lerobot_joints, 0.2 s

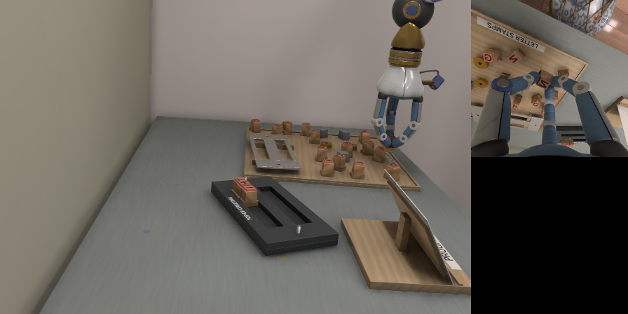R joints 42 15 16 129 -7 37 -103, 360 -159 78, -1 0 -100, 15 99 0, 15, tips 0 -27 147, 8 5 147, -9 5 146. Torso joints 542. Base. Camera 694 803 347, -2 -95 -32, -100 0 6
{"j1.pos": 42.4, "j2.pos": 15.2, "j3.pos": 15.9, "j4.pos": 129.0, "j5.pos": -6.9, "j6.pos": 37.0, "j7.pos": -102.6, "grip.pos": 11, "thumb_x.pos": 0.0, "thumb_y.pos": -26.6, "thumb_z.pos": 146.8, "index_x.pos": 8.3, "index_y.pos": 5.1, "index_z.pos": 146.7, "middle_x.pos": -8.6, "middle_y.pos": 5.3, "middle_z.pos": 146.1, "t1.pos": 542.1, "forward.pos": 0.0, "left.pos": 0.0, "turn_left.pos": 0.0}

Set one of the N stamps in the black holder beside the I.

{"j1.pos": 33.3, "j2.pos": 18.2, "j3.pos": 15.3, "j4.pos": 123.9, "j5.pos": -7.4, "j6.pos": 39.2, "j7.pos": -85.1, "grip.pos": 0, "thumb_x.pos": 0.0, "thumb_y.pos": -19.5, "thumb_z.pos": 144.5, "index_x.pos": 6.4, "index_y.pos": 0.8, "index_z.pos": 144.7, "middle_x.pos": -6.6, "middle_y.pos": 1.2, "middle_z.pos": 144.1, "t1.pos": 542.0, "forward.pos": -0.2, "left.pos": 0.0, "turn_left.pos": 0.0}
